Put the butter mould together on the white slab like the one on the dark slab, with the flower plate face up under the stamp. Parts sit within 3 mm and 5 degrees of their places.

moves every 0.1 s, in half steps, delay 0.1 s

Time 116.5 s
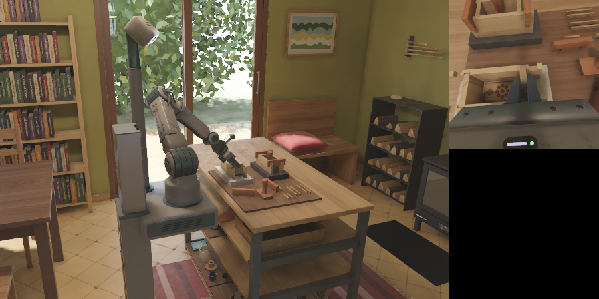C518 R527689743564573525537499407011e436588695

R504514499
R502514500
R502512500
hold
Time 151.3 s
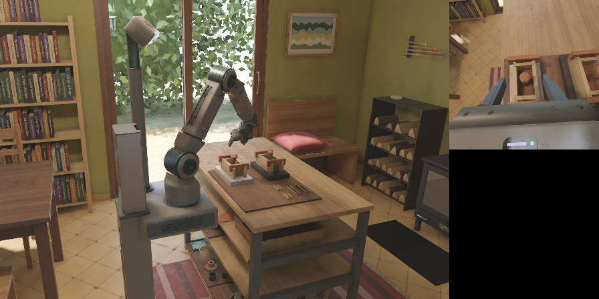C518 R523657747474572564593500538070e508558656

hold
hold
R502502502
hold
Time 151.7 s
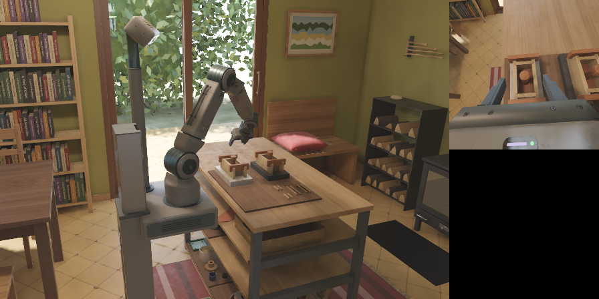C518 R524657746474572564593500538070e508557654

hold
hold
hold
hold
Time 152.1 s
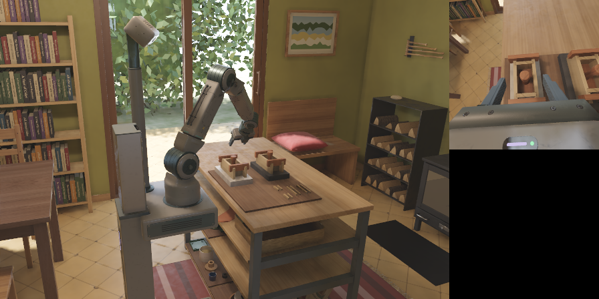C518 R524656746474572564593500538070e508557654

hold
hold
hold
hold
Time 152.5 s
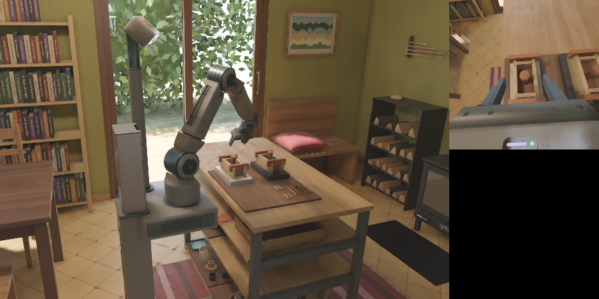C518 R524656746474572564593500538070e508557654

done
